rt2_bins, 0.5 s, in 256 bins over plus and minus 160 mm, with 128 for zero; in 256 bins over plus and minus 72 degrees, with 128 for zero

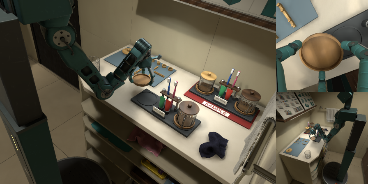R 488 -54 95, 4 0 -100, -79 -61 -3, 98, tips 0 -59 153, 48 28 152, -49 28 152. Base. Camera -263 -728 821, 57 52 -63, 72 -69 8

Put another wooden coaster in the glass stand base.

0 111 75 98 129 131 123 112 128 128 128 128 128 128 128 128 128 128 128 128
